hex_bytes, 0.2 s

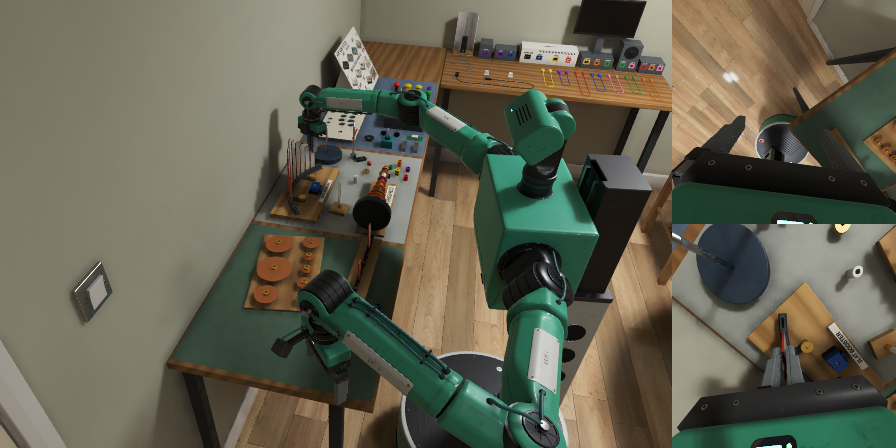R -83 991 1721, 0 100 0, 69 0 -72, 7. L -14 832 594, 0 100 0, -46 0 89, 110. Base. Camera 1116, 0 62 78, 100 -1 0

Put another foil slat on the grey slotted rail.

7ED8307167FD7FF7B8EBA800800800800800800000800800800
